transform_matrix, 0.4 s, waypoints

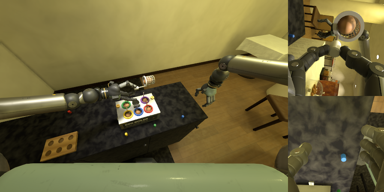R 557 -429 1030, 0 -1 -100, -90 -43 1, 77, tips 0 -49 145, 23 47 147, 0 46 147, -23 47 146. L 515 58 1196, 35 -93 -13, 7 -11 99, 11, tips 0 13 143, 23 -78 145, 0 -16 146, -23 -78 145. Base. Head 0 52. Camera 131 0 1611, 62 0 -79, 0 -100 0
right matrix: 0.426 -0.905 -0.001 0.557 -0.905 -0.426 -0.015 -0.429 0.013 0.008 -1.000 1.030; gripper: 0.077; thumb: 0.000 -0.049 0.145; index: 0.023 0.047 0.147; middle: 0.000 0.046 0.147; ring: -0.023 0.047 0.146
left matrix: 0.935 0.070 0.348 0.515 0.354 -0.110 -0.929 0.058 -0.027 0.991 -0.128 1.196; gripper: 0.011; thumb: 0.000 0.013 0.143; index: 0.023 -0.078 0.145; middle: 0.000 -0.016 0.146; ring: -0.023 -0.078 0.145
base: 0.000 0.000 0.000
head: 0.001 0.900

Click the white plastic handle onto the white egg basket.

right matrix: 0.426 -0.905 -0.004 0.557 -0.905 -0.426 -0.012 -0.429 0.009 0.009 -1.000 1.030; gripper: 0.078; thumb: 0.000 -0.050 0.145; middle: 0.000 0.047 0.147; ring: -0.023 0.047 0.147
left matrix: 0.650 0.706 0.282 0.508 0.258 0.144 -0.955 0.054 -0.715 0.694 -0.088 1.214; gripper: 0.000; thumb: 0.000 -0.016 0.124; middle: 0.000 0.032 0.112; ring: -0.023 -0.079 0.145
base: 0.000 0.000 -0.001
head: -0.001 0.900
